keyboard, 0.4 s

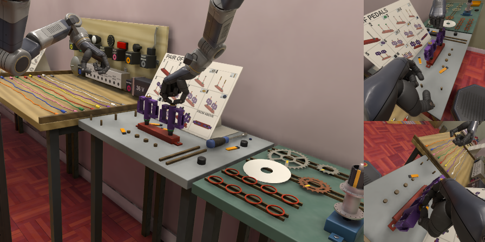R -8 259 995, 1 100 0, -88 1 47, 0, tips 16 35 106, 19 56 109, 7 44 66, -10 40 59, -21 40 54. L -318 212 1156, 3 88 -47, -100 0 -6, 14, tips 18 -27 106, 17 -67 108, 6 -44 74, -10 -40 66, -21 -39 60. Base. Camera 390, 3 30 95, 100 -9 0

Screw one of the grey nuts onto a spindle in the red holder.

R> d1 e41 j1 middle 0 1 -3 ring 0 1 -2 little 0 1 -1
